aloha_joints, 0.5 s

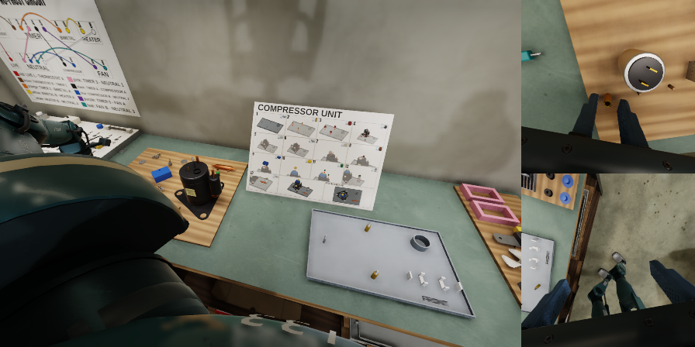R joints 137 72 -125 118 -73 93 77, 368 -331 281, -1 0 -100, -57 -82 0, 110. L joints 55 92 -112 37 -39 61 -66, 137 795 39, 0 0 -100, 5 -100 0, 28. Torso joints 478. Base. Head 41 41. Camera 93 55 553, 57 49 -66, 65 -76 0
[0.955, 1.601, -1.949, 0.648, -0.678, 1.058, -1.157, 0.25, 2.392, 1.252, -2.180, 2.059, -1.274, 1.627, 1.343, 1.00, 0.478, 0.000, 0.000, 0.000, 0.707, 0.720]

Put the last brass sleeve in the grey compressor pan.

[0.916, 1.562, -1.991, 0.610, -0.588, 1.039, -1.191, 0.25, 2.392, 1.251, -2.180, 2.059, -1.274, 1.626, 1.344, 1.00, 0.478, 0.000, 0.000, 0.000, 0.706, 0.720]
